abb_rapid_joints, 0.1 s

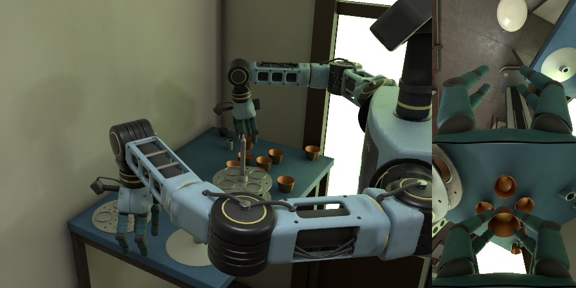R joints 56 78 -55 87 80 -98 75, 428 -502 129, -12 -6 -99, 38 -93 1, 31, tips 19 -24 130, 19 24 130, -19 24 130, -19 -24 130. L joints 93 30 -86 76 -89 96 -44, 552 149 202, 0 0 -100, 0 -100 0, 49, tips 19 33 131, 19 -32 131, -19 -32 131, -19 32 131. Torso joints 690. Base. Camera 247 927 825, 17 -88 -45, -98 -19 0
T_ROB_R: MoveAbsJ [56.2,77.6,-55.3,87.4,80.4,-98.4,75.3], vmax, fine, tool0;
T_ROB_R: g_MoveTo 31.1;
T_ROB_R: Set_thumb [18.8,-23.5,130.4];
T_ROB_R: Set_index [18.6,23.7,130.4];
T_ROB_R: Set_middle [-18.6,24.4,130.3];
T_ROB_R: Set_ring [-18.6,-24.2,130.4];
T_ROB_L: MoveAbsJ [92.7,30.1,-85.8,76.4,-89.1,96.0,-43.5], vmax, fine, tool0;
T_ROB_L: g_MoveTo 48.7;
T_ROB_L: Set_thumb [18.6,32.7,131.3];
T_ROB_L: Set_index [18.6,-32.2,131.3];
T_ROB_L: Set_middle [-18.6,-32.4,131.1];
T_ROB_L: Set_ring [-18.6,32.2,131.3];
Set_torso [690.0];
Set_base [0.0,0.0,0.0];

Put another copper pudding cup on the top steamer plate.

T_ROB_R: MoveAbsJ [59.4,72.4,-55.4,93.6,83.6,-103.0,106.8], vmax, fine, tool0;
T_ROB_R: g_MoveTo 16.3;
T_ROB_R: Set_thumb [18.6,-17.7,129.0];
T_ROB_R: Set_index [18.6,13.2,127.4];
T_ROB_R: Set_middle [-18.6,14.7,127.6];
T_ROB_R: Set_ring [-18.6,-13.5,127.3];
T_ROB_L: MoveAbsJ [92.6,30.2,-85.8,76.5,-89.2,95.8,-43.5], vmax, fine, tool0;
T_ROB_L: Set_thumb [18.6,32.1,130.9];
T_ROB_L: Set_index [18.6,-32.6,131.4];
T_ROB_L: Set_middle [-18.6,-32.6,131.4];
T_ROB_L: Set_ring [-18.6,32.6,131.4];
Set_torso [691.3];
Set_base [-0.2,-0.1,0.0];
